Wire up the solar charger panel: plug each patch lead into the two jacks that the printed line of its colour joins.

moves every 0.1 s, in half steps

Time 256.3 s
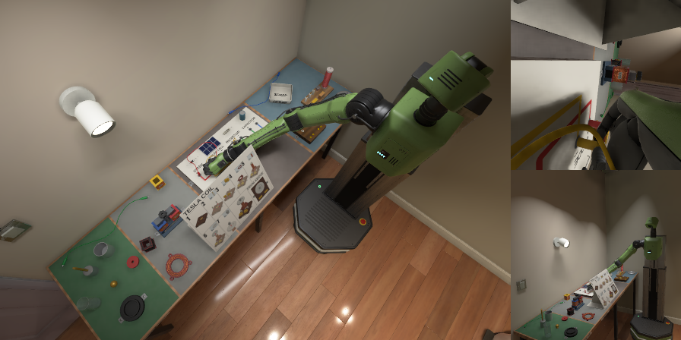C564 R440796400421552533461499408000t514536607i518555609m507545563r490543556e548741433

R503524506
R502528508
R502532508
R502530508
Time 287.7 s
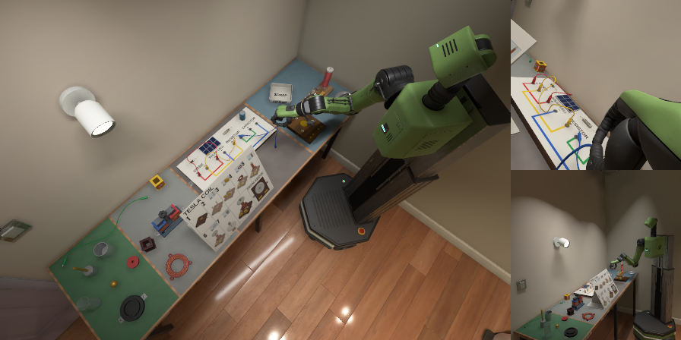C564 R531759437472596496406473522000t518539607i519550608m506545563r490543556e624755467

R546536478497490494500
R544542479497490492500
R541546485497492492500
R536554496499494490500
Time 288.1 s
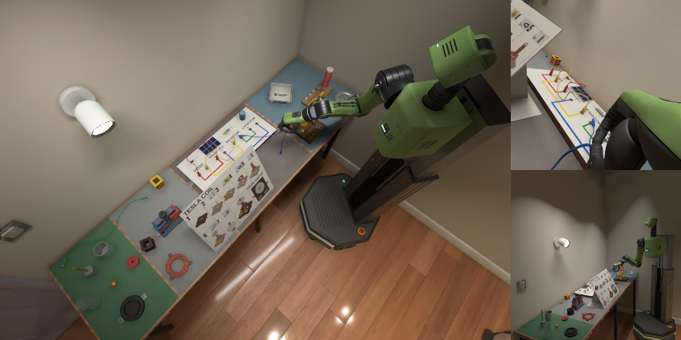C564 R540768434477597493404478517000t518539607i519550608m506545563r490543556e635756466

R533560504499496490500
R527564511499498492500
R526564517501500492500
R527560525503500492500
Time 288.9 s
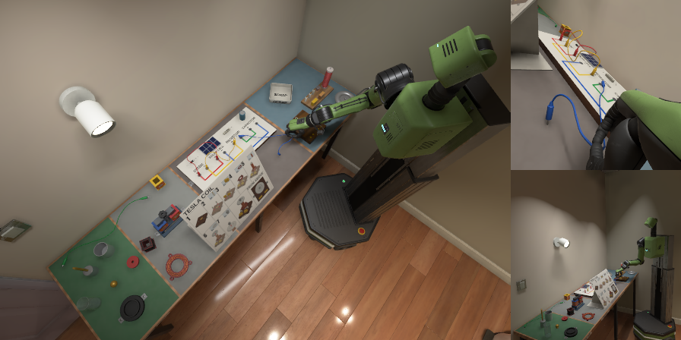C564 R552792443489599496402490516000t518539607i519550608m506545563r490543556e649749475

R526542547505504493500
R523536542503504494500
R518528532503502496500
R510516519
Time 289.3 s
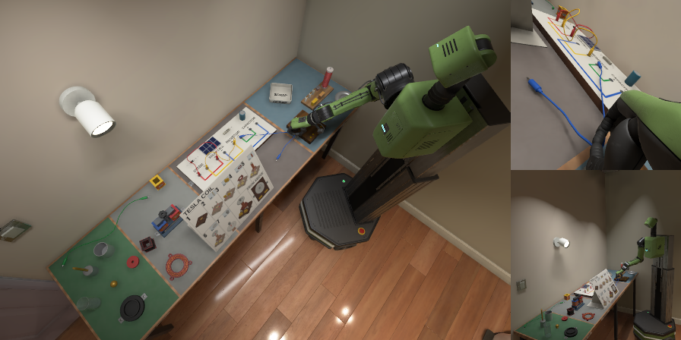C564 R557799452493600498402494518000t518539607i519550608m506545563r490543556e651743482

hold
hold
hold
hold
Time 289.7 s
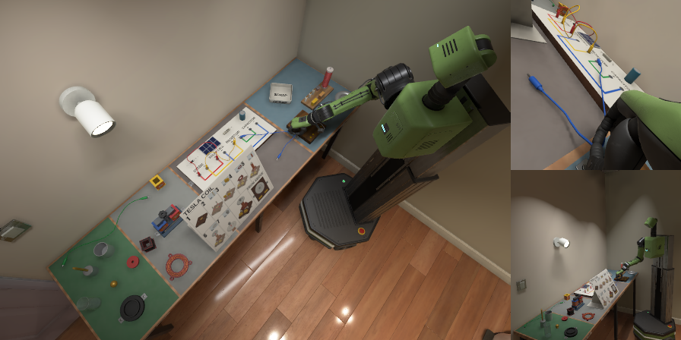C564 R558800453494600499402494518000t518539607i519550608m506545563r490543556e651743482

hold
Rt503520486
Rt502513491i503489491m500500502r500499502
Rt501499497i500504497m500500505r500499505
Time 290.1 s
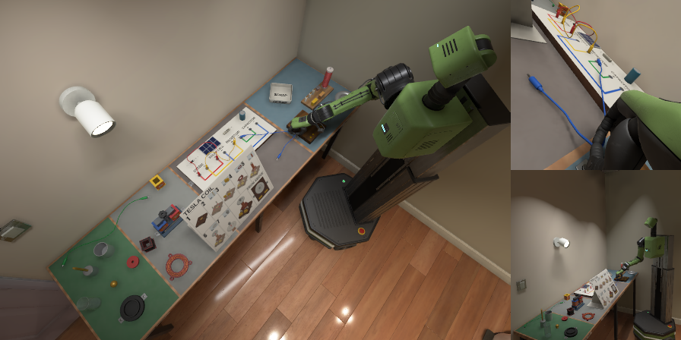C564 R558800453494600499402494518000t518539607i519551608m506545563r490543556e651743482

Rt500489500i498515500m500498508r500500507
Rt500486502i498517501m500499508r500500507
Ri498512502r500499505
Rt499496500i499504500r500498503
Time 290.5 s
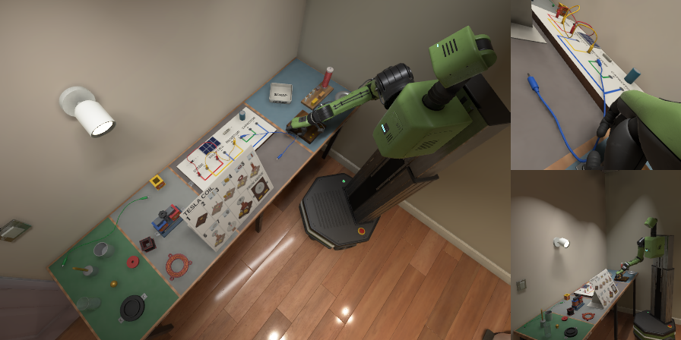C564 R558800453493600499402494518013t518527607i517567608m506543572r490542565e651743482

Rt500500499m500500502
hold
hold
R484494498498504502500i500499500
R465488496495508507500
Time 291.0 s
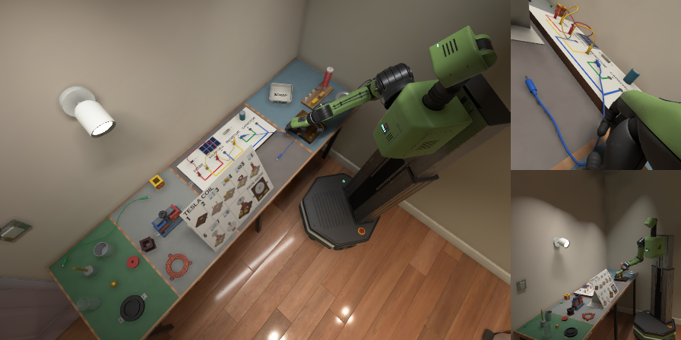C564 R556799453492600498402493520013t517527606i517567608m506543574r490540566e650743482

R445482495491512509500
R433480494489516511500
R423478495486518514500
R417478498486520514500
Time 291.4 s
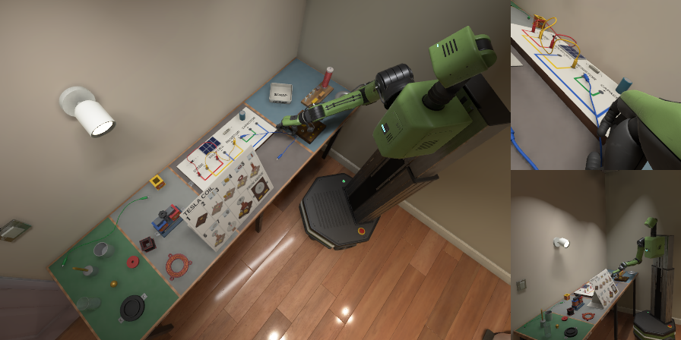C564 R541795451483598491406487531013t517527606i517567608m506543574r490540566e642748478

R416480502485522512500
R416484504483522510500
R416486504483522510500
R416488506483522510500
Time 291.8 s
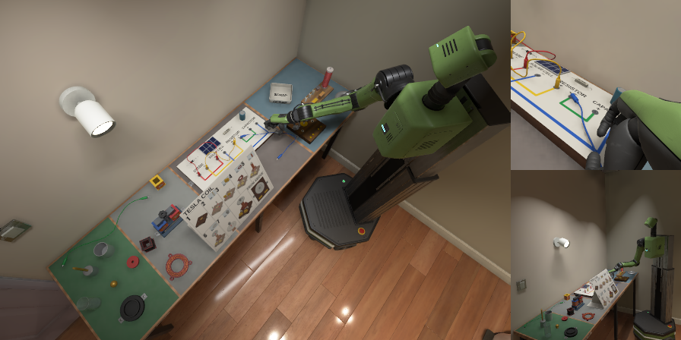C564 R523792451474595483413485548013t517527606i517567608m506543574r490540566e630753472

R418492508481522508500
R420494508481522508500
R422498507481522506500
R424504507480522504500
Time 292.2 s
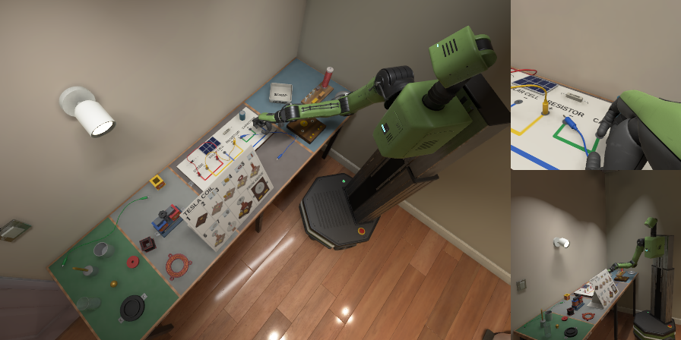C564 R507791452466590475423489563013t517527606i517567608m506543574r490540566e617755466

R434510508482522502500
R444512507484520500500
R459512507486516500500
R470512504490512499500
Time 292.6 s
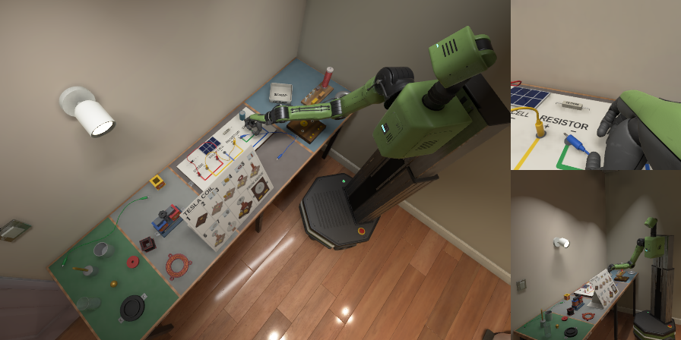C564 R496794453462587469432497573013t517527606i517567608m506543574r490540566e606755460

R484508502
hold
R500500502
hold
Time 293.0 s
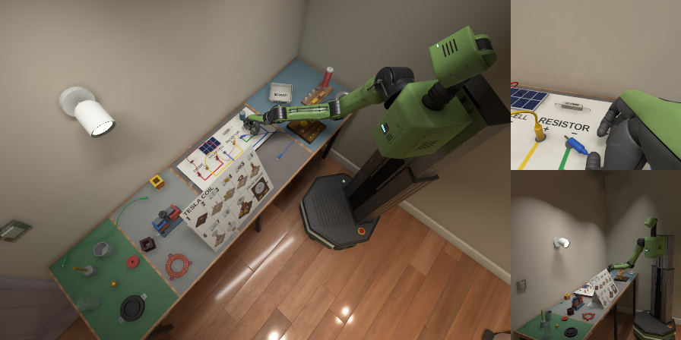C564 R494795453462587468433498574013t517527606i517567608m506543574r490540566e603754459

hold
hold
R492506497498500500500
R483512492
R476516487498498500500
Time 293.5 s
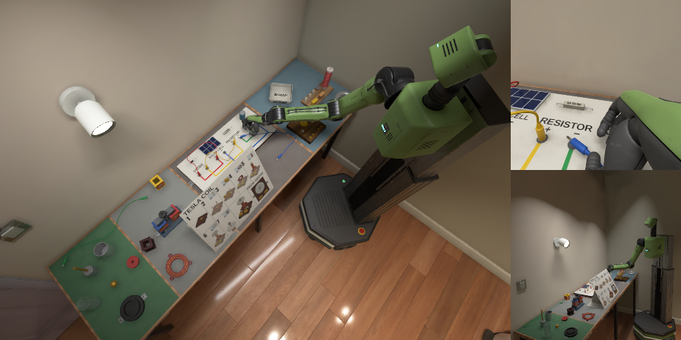C564 R492796452462587467433498574013t517527606i517567608m506543574r490540566e602754458

R476518485498498498500
R480518486498498498500
R485516490
R489516493
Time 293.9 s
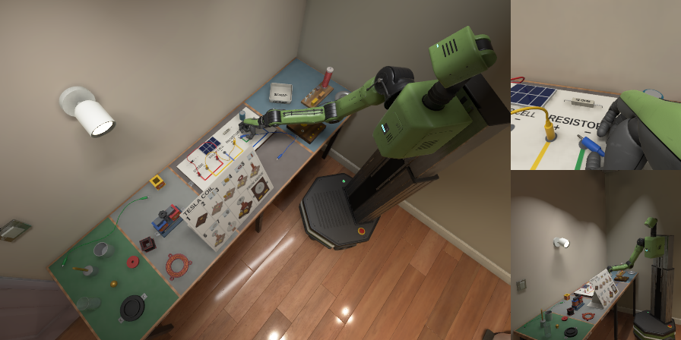C564 R488800449463586466432500573013t517527606i517567608m506543574r490540566e597754454

R491516495500498500500
R496514497
R498510498
hold
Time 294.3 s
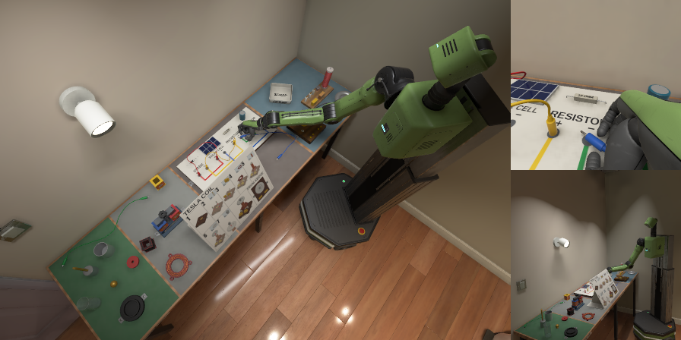C564 R487803449464586465431500572013t518527606i517567608m506543574r490540566e596754453

hold
R500502500
hold
Rt500504500i501496500
Rt500505500i501495500
hold
Ri500495500
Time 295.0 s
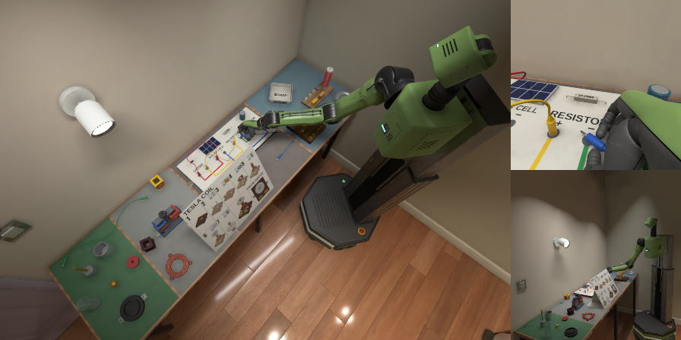C564 R487803449464586465431500572007t518531606i518563608m506543574r490540566e596754453

Ri500495500
Rt499502500i500495500
Rt500503500i501495500
Rt500501500i500499500
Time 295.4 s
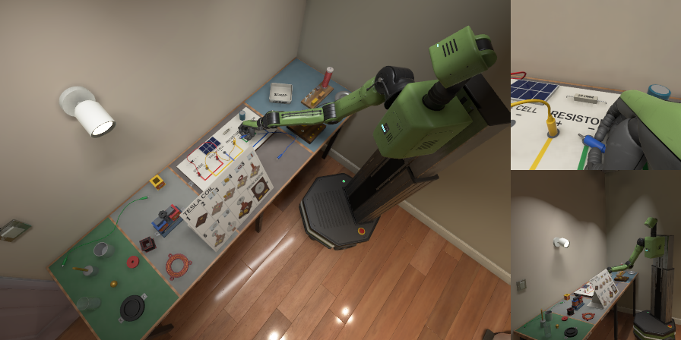C564 R487803449464586465431500572003t518533606i518558608m506543574r490540566e596754453

Rt500506497i501494496m500500499r500500499
Rt501514492i502487491m500500497r500500497
Rt502514492i503487491
Rt502508496i501492495m500500497r500500497
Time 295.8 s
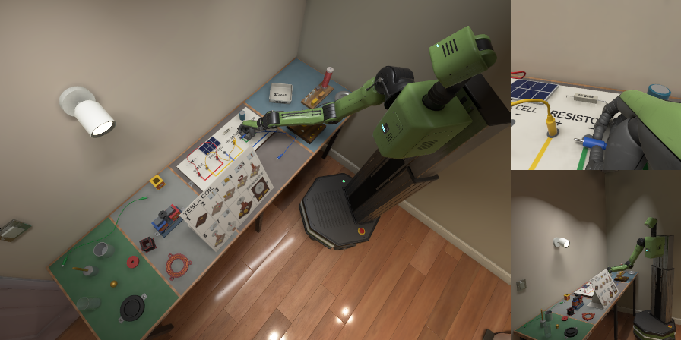C564 R487803449464586465431500572000t517535605i521556607m506543572r490540563e596754453

Rt502506497i499493496m500500497r500500497
Rt502505498m500500497r500500497
Rm500500497r500500497
hold
